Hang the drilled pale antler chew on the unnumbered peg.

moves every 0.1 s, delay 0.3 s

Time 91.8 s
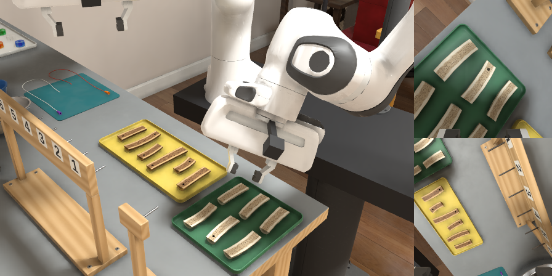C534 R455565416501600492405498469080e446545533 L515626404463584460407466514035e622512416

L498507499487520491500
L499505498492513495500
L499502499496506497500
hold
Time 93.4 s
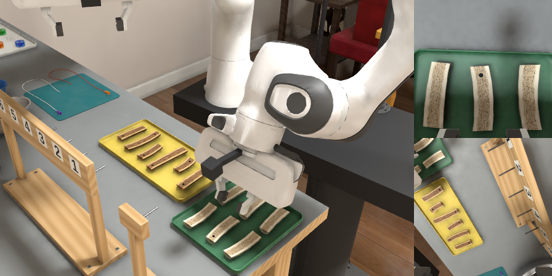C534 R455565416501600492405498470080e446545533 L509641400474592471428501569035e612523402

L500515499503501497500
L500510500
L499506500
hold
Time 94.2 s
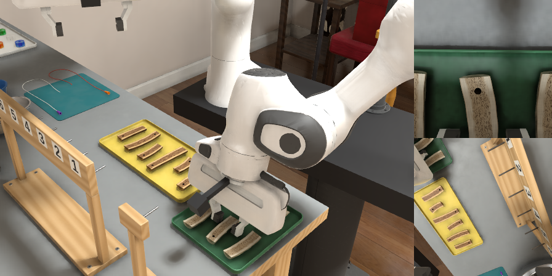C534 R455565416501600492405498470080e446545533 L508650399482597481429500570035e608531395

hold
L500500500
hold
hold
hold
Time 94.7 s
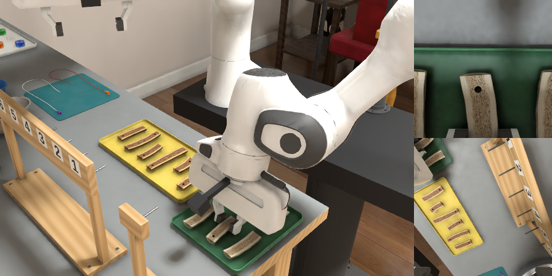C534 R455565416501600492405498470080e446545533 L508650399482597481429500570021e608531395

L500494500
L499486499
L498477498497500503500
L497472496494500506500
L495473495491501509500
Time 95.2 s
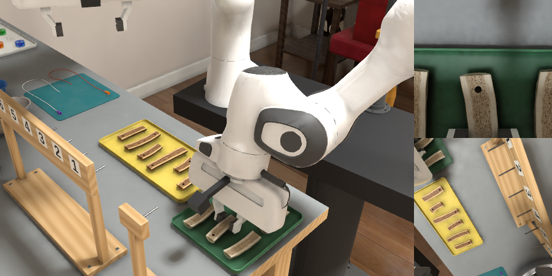C534 R455565416501600492405498470080e446545533 L508647399482597481429500570021e609529396

L494477492488501512500
L495481492487501513500
L495483493487502513500
L494486492487502512500
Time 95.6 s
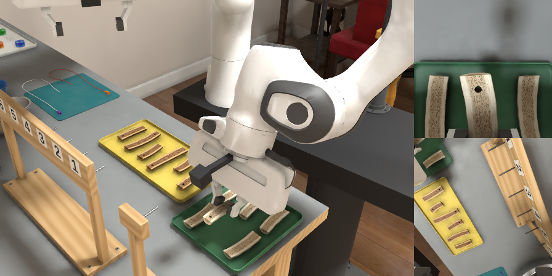C534 R455565416501600492405498470080e446545533 L506636396469590469429500571021e612522403

L494488492487501512500
L494489493487501512500e501497505
L494489492487501512500
L495490491487501513500
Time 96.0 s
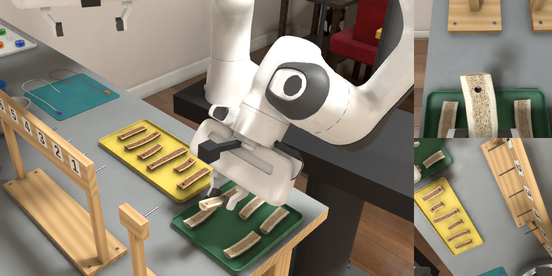C534 R455565416501600492405498470080e446545533 L504630393452574454431501572021e613519409

L495490492487501513500
L494491493486500512500
L494492492486500512500
L494493492487500513500
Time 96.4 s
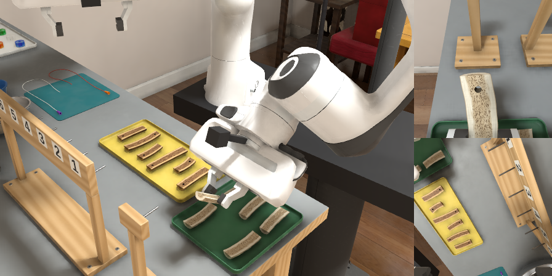C534 R455565416501600492405498470080e446545533 L502626390440556443432502573021e613518410

L495494491487501513500
L495494491486501513500
L494495491486500513500
L493496491487500512500
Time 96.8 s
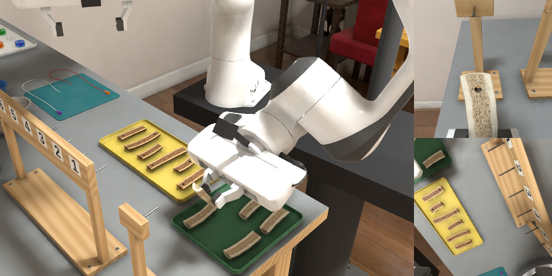C534 R455565416501600492405498469080e446545533 L499622385430528434432504573021e611519411

L493496490487500512500
L494497489488500512500
L494499490489500510500
L496500492492499507500
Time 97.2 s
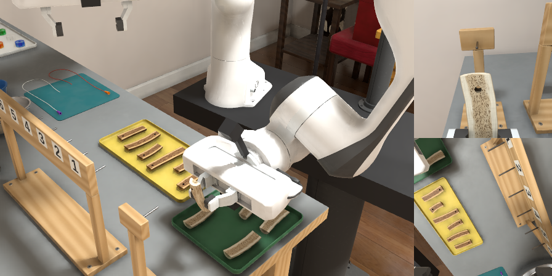C534 R455565416501600492405498470080e446545533 L496619381427501431432506573021e605524410

L497501494495499505500
L499501498497500502500
L500501499
L500500499500500500500
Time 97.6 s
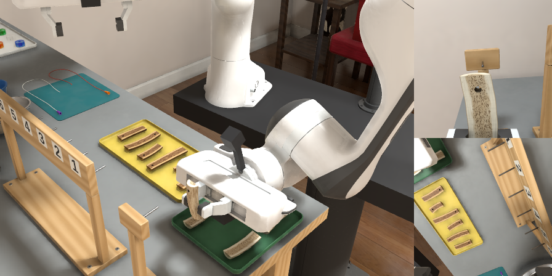C534 R455565416501600492405498470080e446545533 L494619378428484432431506572021e600529407

hold
hold
L496499496
L490498492
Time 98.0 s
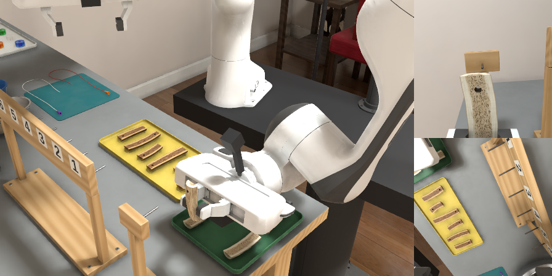C534 R455565416501600492405498470080e446545533 L493619377428483432431507572021e600530407

L485499488e497508492
L484499487
L486500488500499500500
L489500492
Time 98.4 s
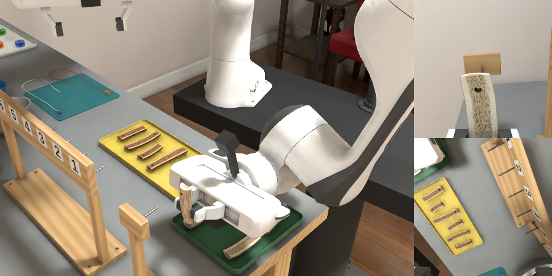C534 R455565416501600492405498470080e446545533 L490618374429483432430507572021e599532406

L493501495
L496501495
hold
hold
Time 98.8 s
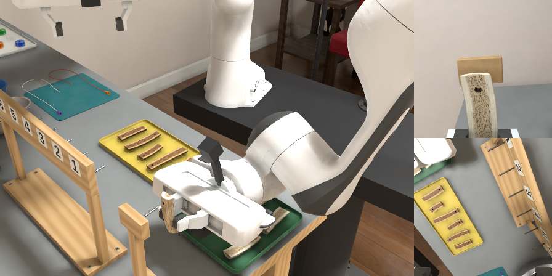C534 R455565416501600492405498470080e446545533 L485618370429483431430507571021e597535404

hold
hold
L499500499
L498499499
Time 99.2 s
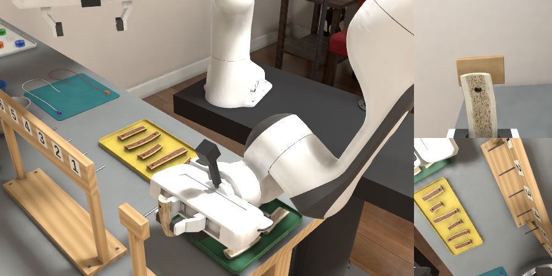C534 R455565416501600492405498470080e446545534 L484619369429483432430507571021e597535404

L497500498
L497500498
L497501497
L497500497
L497500497
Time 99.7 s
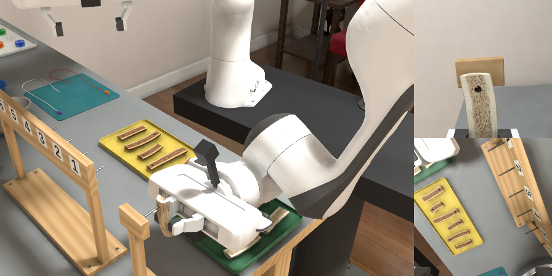C534 R455565416501600492405498470080e446545533 L483619369429483431430507571021e597536403

L497500497
hold
hold
L500500500
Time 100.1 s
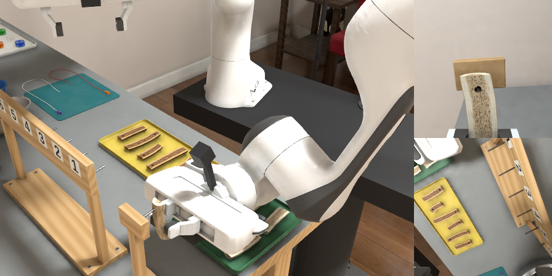C534 R455565416501600492405498470080e446545533 L482619367429483431430507571021e596536403

hold
hold
L498501498
L496501496
L494501495
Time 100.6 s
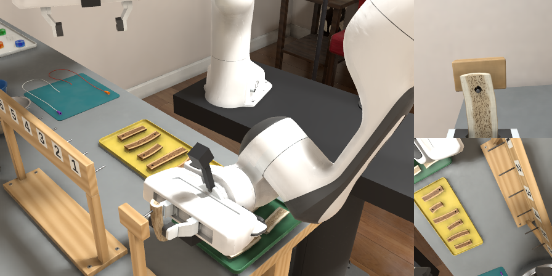C534 R455565416501600492405498470080e446545533 L482619367429483432430507571021e596537403

L494500495
L495500495
L496501495
hold
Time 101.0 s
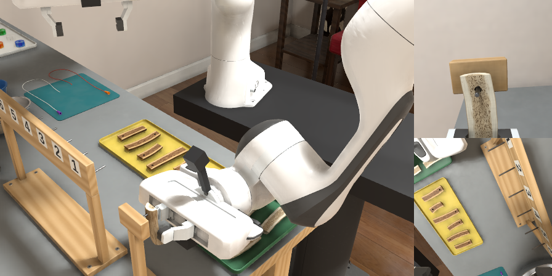C534 R455565416501600492405498470080e446545533 L479619365429483431430507571021e595538402

hold
hold
hold
L500500500500500500534
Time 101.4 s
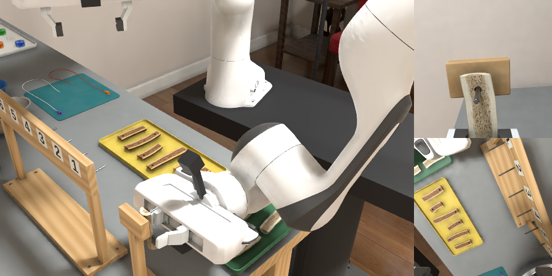C534 R455565416501600492405498470080e446545533 L478619364429483432430507571021e595539402

hold
hold
hold
hold
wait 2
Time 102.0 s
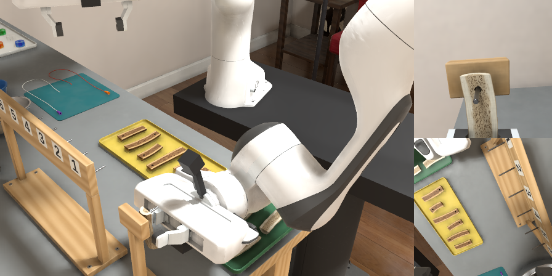C534 R455565416501600492405498470080e446545533 L478619364429483432430507571040e595539402

L504499503
L509498508
L514496514501500499500
L518494518503500497500
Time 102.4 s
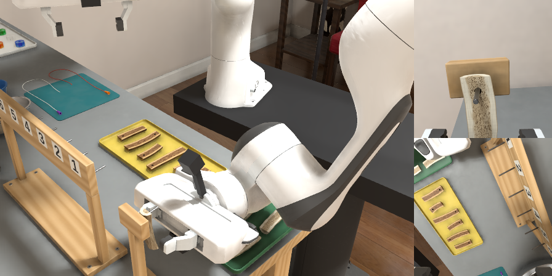C534 R455565416501600492405498470080e446545533 L478619364429483432430507571055e595539402

L521490521505500495500e518476508
L523487523506500494500
L523484522507500493500
L521481521507500492500
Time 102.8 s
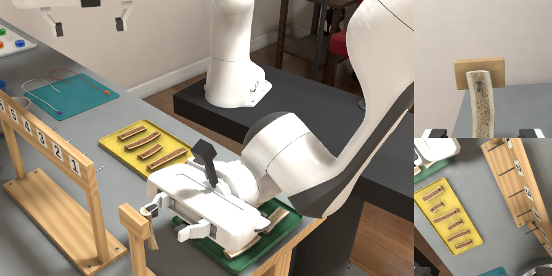C534 R455565416501600492405498469080e446545533 L485617371428487431430507571055e600531405

L516483515506499493500
L511487510504499496500
L505494505502500498500
L501498502501500499500
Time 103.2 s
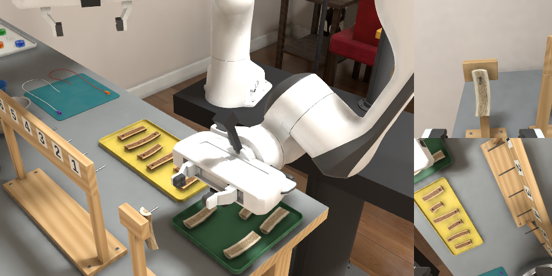C534 R455565416501600492405498470080e446545533 L495610380428502431431507572055e611519413

hold
hold
L500500500
hold
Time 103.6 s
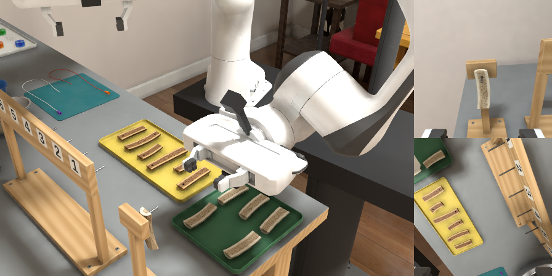C534 R455565416501600492405498469080e446545533 L497608382428506431431507572055e613517415

hold
hold
hold
hold
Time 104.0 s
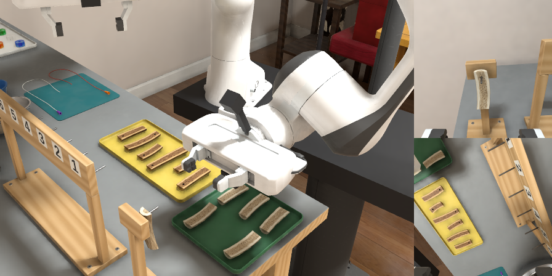C534 R455565416501600492405498470080e446545533 L497608382428506431431507572055e613517415

hold
hold
hold
hold
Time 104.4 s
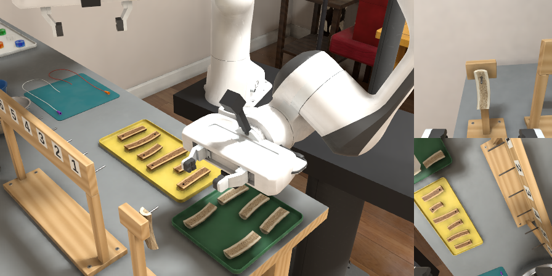C534 R455565416501600492405498470080e446545533 L497608382428506431431507572055e613517415

done
